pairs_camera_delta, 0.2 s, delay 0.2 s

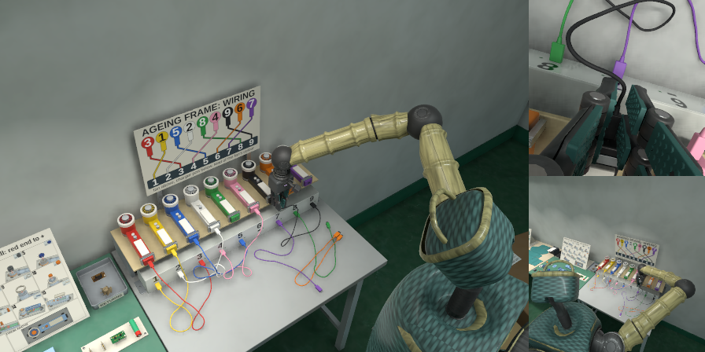R 55 103 1826, -5 72 69, -82 37 -44, 12. Camera 1464, 2 -73 -68

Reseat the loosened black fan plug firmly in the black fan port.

position x=+2 y=-1 z=-3 grip=+14
